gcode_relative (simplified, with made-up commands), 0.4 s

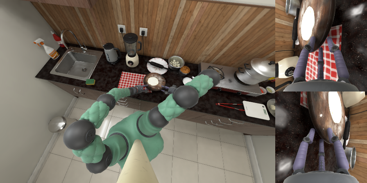R 254 -512 81, 81 19 -56, 55 12 83, 40. L 366 -361 81, 4 -84 -55, -89 22 -40, 38. Camera 24 -38 976, 35 -22 -91, -54 -84 0

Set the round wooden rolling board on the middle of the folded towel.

T1 G91 G1 X54.8 Y50.1 Z-4.2 A0.0 B0.2 C4.8 S31.4
T2 G91 G1 X41.9 Y58.1 Z-4.2 A0.2 B-0.2 C4.7 S20.4
